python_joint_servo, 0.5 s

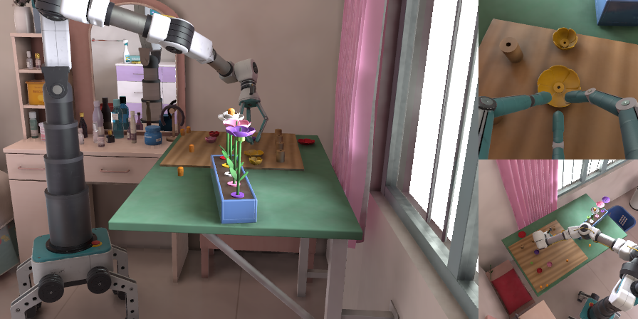R joints 75 15 -107 54 71 -93 -93, 667 -283 843, -12 -53 -84, -76 59 -27, 21, tips 0 -17 200, 15 8 199, -15 9 199. Torso joints 437. Base. Camera 22 -1792 1253, 35 89 -28, 93 -36 2
arm.servo_j([1.317, 0.265, -1.859, 0.948, 1.233, -1.617, -1.616])
arm.gripper.move(0.021)
arm.move_thumb(0.000, -0.017, 0.200)
arm.move_index(0.015, 0.008, 0.199)
arm.move_middle(-0.015, 0.009, 0.199)
torso.move(0.437)
base.move(0.000, 0.000, 0.000)

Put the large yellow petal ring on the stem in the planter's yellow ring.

arm.servo_j([1.262, 0.252, -1.870, 0.884, 1.208, -1.557, -1.642])
arm.gripper.move(0.022)
arm.move_middle(-0.015, 0.009, 0.200)
